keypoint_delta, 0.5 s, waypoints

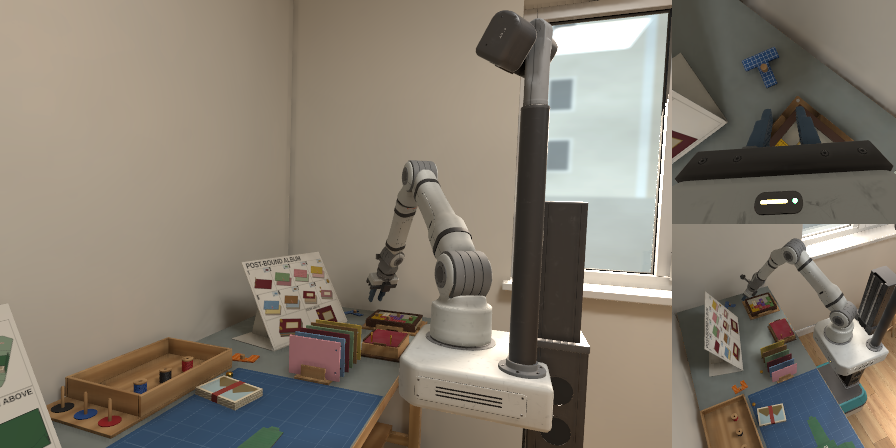R 168 386 1709, -21 84 51, 92 0 39, 31. Camera 1277, 0 6 100, 100 -3 0

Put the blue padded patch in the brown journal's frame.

R477516576466501448440502485
